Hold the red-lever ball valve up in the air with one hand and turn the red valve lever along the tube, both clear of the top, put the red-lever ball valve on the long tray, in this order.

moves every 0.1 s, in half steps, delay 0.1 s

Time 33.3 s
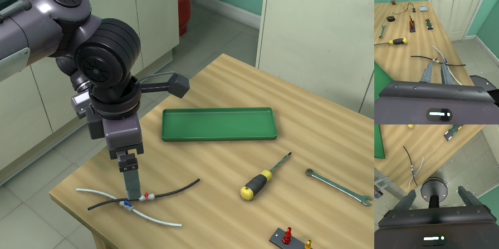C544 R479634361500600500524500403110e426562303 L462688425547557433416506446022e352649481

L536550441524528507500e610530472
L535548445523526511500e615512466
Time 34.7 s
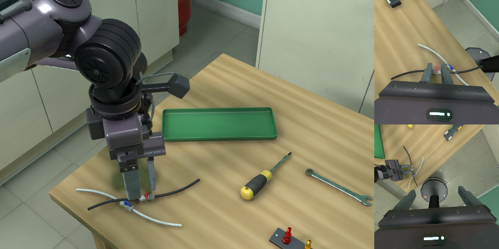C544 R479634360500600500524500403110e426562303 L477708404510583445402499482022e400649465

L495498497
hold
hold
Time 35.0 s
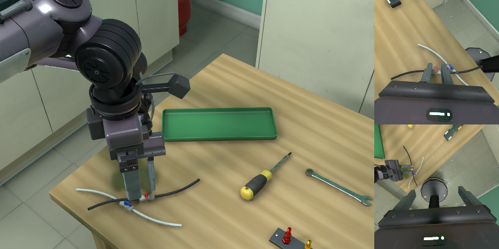C544 R479634360500600500524500403110e426562303 L477708404510583445402499481022e400649465

L499508494
L498520492498500500500e507502494
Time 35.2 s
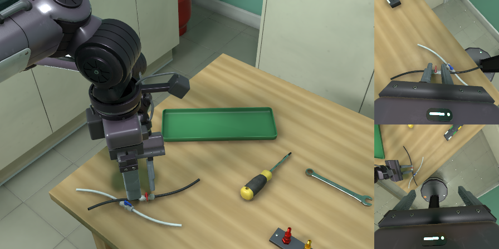C544 R479634360500600500524500403110e426562303 L477708404510583445402499481022e400649465

L498528490e507496496
L498528492e507500494
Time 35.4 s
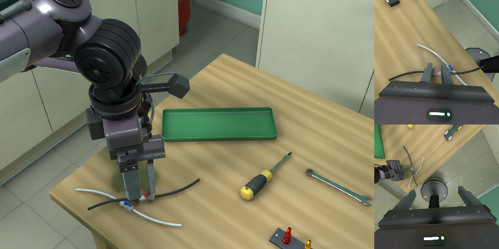C544 R479634360500600500524500403110e426562303 L477710403509583444402499482022e400649464

L498520492e507504492
L499512494
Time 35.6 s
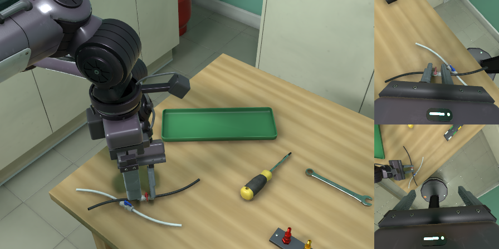C544 R479634360500600500524500403110e426562303 L477714402509582444402499482022e401649464

L499504496
hold
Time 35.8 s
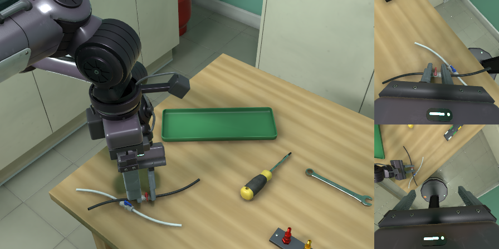C544 R479634360500600500524500403110e426562303 L477715402509582444402499481022e401649464

hold
L498498498500500500478
hold
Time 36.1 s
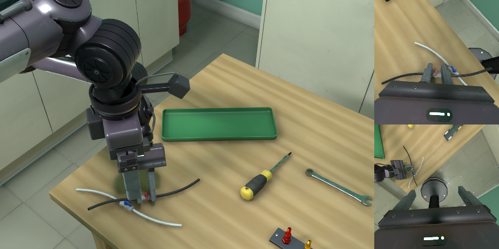C544 R479634360500600500524500403110e426562303 L477715401510582444402499481022e401650464

hold
hold
